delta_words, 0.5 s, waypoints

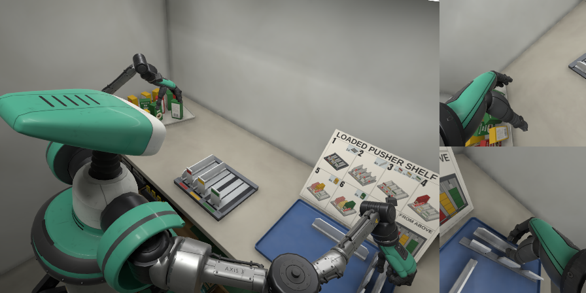R 524 701 367, -1 100 1, 72 1 -69, 16, tips 15 32 124, 23 62 126, 6 63 125, -10 40 66, -21 39 60. L -194 544 1025, 0 100 0, -76 0 -66, 96, tips 15 12 123, 21 -106 124, 4 -106 125, -12 -107 122, -28 -104 102. Base. Camera 772, 4 60 80, 100 -6 0

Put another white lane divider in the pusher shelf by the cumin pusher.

R down 20 close 1t500500500i500500500m500500500r500500500l500501500 L right 0 B500500500
